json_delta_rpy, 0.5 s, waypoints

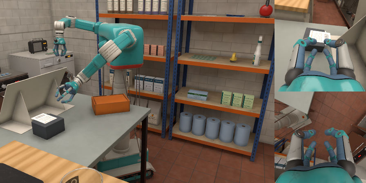R 438 -152 1085, 9 10 -99, 38 -92 -6, 36, tips 0 -24 123, 25 0 123, 0 25 123, -25 0 123. L 493 447 952, 74 55 -39, 60 -29 74, 30, tips 0 22 123, 22 0 123, 0 -22 123, -22 0 123. Base. Camera 542 1704 1424, -35 -87 -34, -93 37 2

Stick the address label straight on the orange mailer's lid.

{"right": {"position": {"x": -0.2, "y": 0.3, "z": 0.1}, "grip": 0.29, "thumb": {"thumb_x": 0.0, "thumb_y": -0.2, "thumb_z": 0.1}, "index": {"index_x": -0.3, "index_y": 0.0, "index_z": -0.3}, "middle": {"middle_x": 0.0, "middle_y": 0.3, "middle_z": 0.1}, "ring": {"ring_x": -0.3, "ring_y": 0.0, "ring_z": 0.1}}, "left": {"position": {"x": 72.3, "y": -17.3, "z": -70.3}, "rotation": {"roll": -3.9, "pitch": -5.9, "yaw": 16.0}, "thumb": {"thumb_x": 0.0, "thumb_y": 0.8, "thumb_z": 0.3}, "index": {"index_x": -0.1, "index_y": 0.0, "index_z": 0.4}, "middle": {"middle_x": 0.0, "middle_y": -0.2, "middle_z": 0.4}, "ring": {"ring_x": -0.2, "ring_y": 0.0, "ring_z": 0.4}}, "base": {"forward": 0.4, "left": 0.0, "turn_left": 0.0}}
